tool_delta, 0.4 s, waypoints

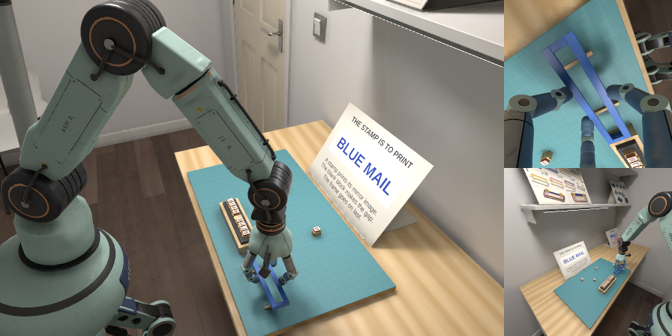R 19 685 525, 0 100 0, -77 0 64, 47, tips 0 -30 146, 30 18 147, -26 14 146. Base. Camera 755, -2 60 80, 100 3 0

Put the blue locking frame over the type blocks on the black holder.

R500500487500500500485t500504499i493494498m505501499
